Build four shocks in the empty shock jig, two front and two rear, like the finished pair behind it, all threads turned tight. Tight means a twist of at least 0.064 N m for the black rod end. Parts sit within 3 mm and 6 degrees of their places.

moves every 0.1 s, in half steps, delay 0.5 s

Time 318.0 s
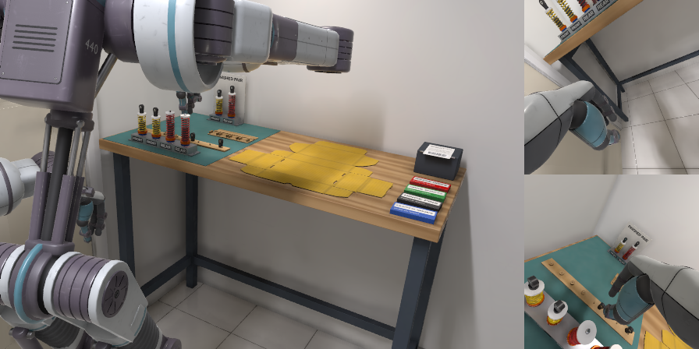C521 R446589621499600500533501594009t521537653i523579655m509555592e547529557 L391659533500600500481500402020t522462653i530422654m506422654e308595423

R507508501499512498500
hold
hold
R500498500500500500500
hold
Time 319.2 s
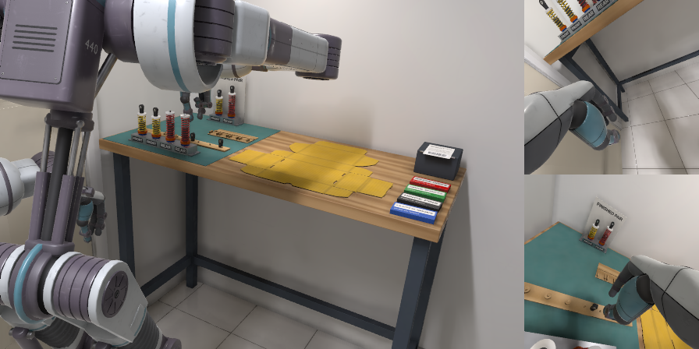C521 R452593623500600500567500574009t521537653i523579655m509555592e541534561 L391659533500600500481500402020t522462653i530422654m506422654e308595423

R499536503
R500528500
R500520500
hold
hold
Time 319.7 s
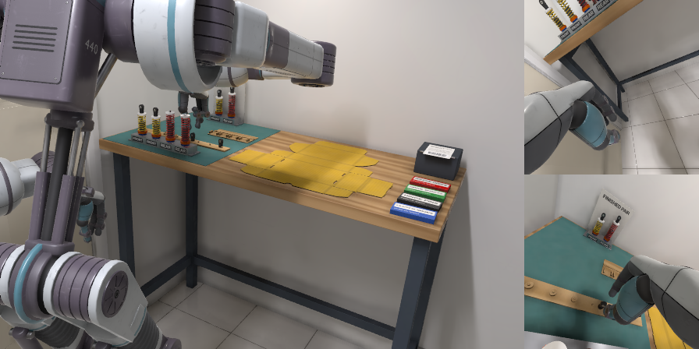C521 R450603625500600499567500575009t521537653i523579655m509555592e538539561 L391659533500600500481500402020t522462653i530422654m506422654e308595423

Rt500502500i500498500
Rt500506500i501495500
Ri501495500
Rt500506500i501494500
Rt500505500i500495500
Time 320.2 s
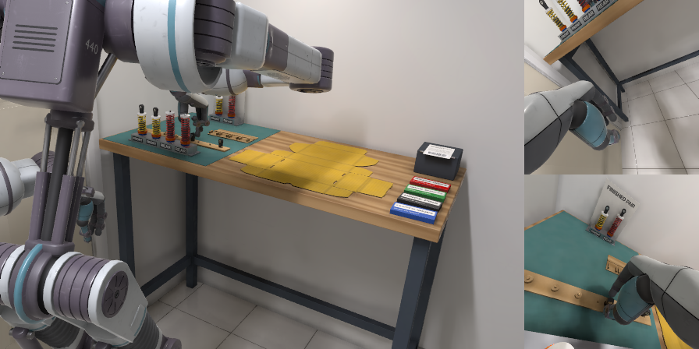C521 R450609625500600500567500574009t521537653i523579655m509555592e537543561 L391659533500600500481500402020t522462653i530422654m506422654e308595423

Rt500505500i500495500
Rt500505500i501494500
Rt500504498i501496498
Rt501511496i502489496m500500497
Rt502517493i503483493m500499496
